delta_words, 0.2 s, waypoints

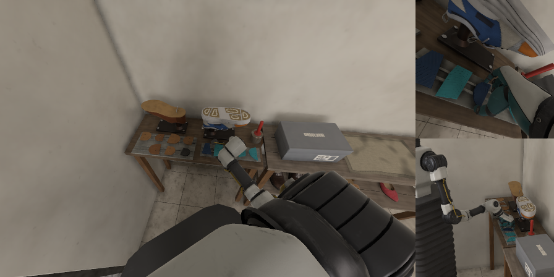R 133 727 484, 0 100 1, 23 -1 97, 44, tips 15 6 124, 15 85 125, 7 44 65, -10 41 58, -22 41 53. Base. Head -30 52. Camera 755, 0 79 62, 100 0 0

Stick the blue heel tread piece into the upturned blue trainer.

R right 1 up 8 near 1 close 15t500507500i500494500m500500500r500500500l500500500 B500500500 E500500
